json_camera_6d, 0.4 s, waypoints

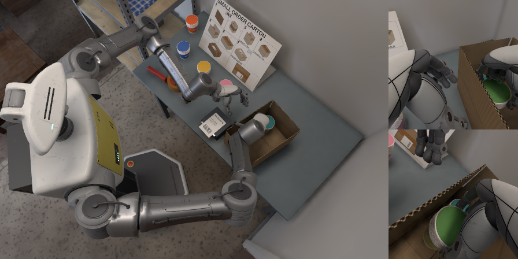R 280 -7 1284, 3 37 93, 61 -74 28, 45, tips 12 9 134, 17 91 136, 7 49 68, -11 47 60. L 198 -97 1257, 36 69 63, -82 55 -14, 64, tips 12 -11 134, 25 -91 136, 7 -91 135, -12 -91 131. Base. Camera 1374, -7 -32 -95
{"right": {"position": [0.280, -0.007, 1.284], "rotation": [-0.794, -0.555, 0.247, 0.607, -0.743, 0.282], "gripper": 0.045, "thumb": [0.012, 0.009, 0.134], "index": [0.017, 0.091, 0.136], "middle": [0.007, 0.049, 0.068], "ring": [-0.011, 0.047, 0.060]}, "left": {"position": [0.198, -0.097, 1.257], "rotation": [0.447, 0.465, -0.764, -0.820, 0.554, -0.143], "gripper": 0.064, "thumb": [0.012, -0.011, 0.134], "index": [0.025, -0.091, 0.136], "middle": [0.007, -0.091, 0.135], "ring": [-0.012, -0.091, 0.131]}, "base": [0.000, 0.000, 0.000]}

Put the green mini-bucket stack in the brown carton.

{"right": {"position": [0.283, 0.010, 1.334], "rotation": [-0.804, -0.543, 0.241, 0.594, -0.753, 0.283], "gripper": 0.029, "thumb": [0.012, 0.021, 0.134], "index": [0.017, 0.081, 0.136], "middle": [0.007, 0.049, 0.068], "ring": [-0.011, 0.046, 0.061]}, "left": {"position": [0.198, -0.097, 1.258], "rotation": [0.447, 0.466, -0.763, -0.820, 0.554, -0.142], "gripper": 0.065, "thumb": [0.012, -0.011, 0.134], "index": [0.025, -0.092, 0.136], "middle": [0.007, -0.091, 0.135], "ring": [-0.011, -0.092, 0.131]}, "base": [0.000, 0.000, 0.000]}
